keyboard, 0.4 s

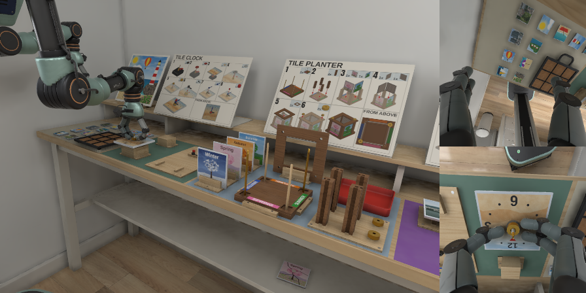R -312 326 1064, 0 100 0, -87 0 49, 24, tips 0 -22 130, 12 20 131, -12 21 131. L -656 162 1366, 0 100 0, 96 0 -26, 126, tips 0 75 145, 12 -74 147, -12 -74 147. Base. Camera 1207, 1 31 95, 100 -4 0

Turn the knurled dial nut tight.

R> a1 w1 q50
